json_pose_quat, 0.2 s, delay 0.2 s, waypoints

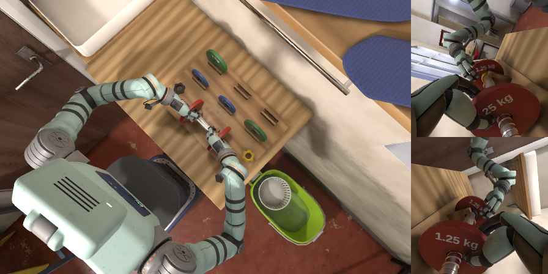R 440 -80 121, 44 22 -87, 8 96 28, 36, tips 13 14 104, 17 63 106, 3 63 106. L 450 53 121, 40 -28 -87, 8 96 -28, 37, tips 13 -14 104, 18 -63 105, 4 -64 105. Base. Camera 313 -148 1067, 10 10 -99, 65 -76 -1
{"right": {"position": [0.440, -0.080, 0.121], "rotation": [0.221, 0.069, 0.964, 0.127], "gripper": 0.036, "thumb": [0.013, 0.014, 0.104], "index": [0.017, 0.063, 0.106], "middle": [0.003, 0.063, 0.106]}, "left": {"position": [0.450, 0.053, 0.121], "rotation": [0.209, 0.008, 0.967, -0.144], "gripper": 0.037, "thumb": [0.013, -0.014, 0.104], "index": [0.018, -0.063, 0.105], "middle": [0.004, -0.064, 0.105]}, "base": [0.000, 0.000, 0.000]}

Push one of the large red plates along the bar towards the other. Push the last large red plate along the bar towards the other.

{"right": {"position": [0.440, -0.078, 0.122], "rotation": [0.221, 0.068, 0.964, 0.129], "gripper": 0.021, "thumb": [0.013, 0.019, 0.104], "index": [0.018, 0.064, 0.106], "middle": [0.003, 0.064, 0.106]}, "left": {"position": [0.450, 0.051, 0.122], "rotation": [0.210, 0.009, 0.967, -0.145], "gripper": 0.022, "thumb": [0.014, -0.019, 0.103], "index": [0.018, -0.065, 0.105], "middle": [0.004, -0.065, 0.105]}, "base": [0.001, 0.000, 0.000]}
